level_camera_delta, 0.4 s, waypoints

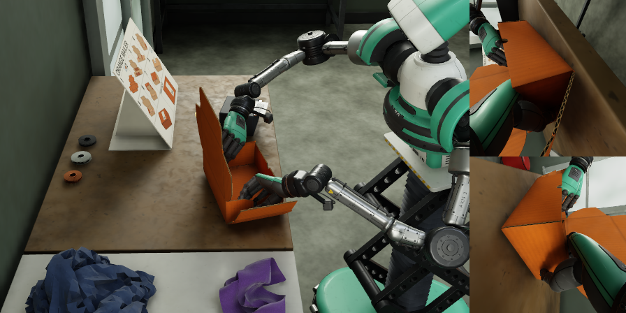R -36 970 1437, -60 74 -30, 27 -16 -95, 5, tips 15 38 122, 21 57 124, 4 59 124, -12 62 122, -27 64 110. L 39 983 1216, -74 61 -27, 28 -8 -96, 0, tips 16 -39 124, 21 -52 126, 4 -52 125, -13 -50 121, -27 -47 108. Base. Camera 1011, 0 56 83, 100 -1 0

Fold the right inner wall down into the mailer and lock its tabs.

R497507503516502514495t503522491i499490496m500490496r500493498l499493499 L499506499499500501500t508473488i497521490m500501500r500501499l501501499 B500500500
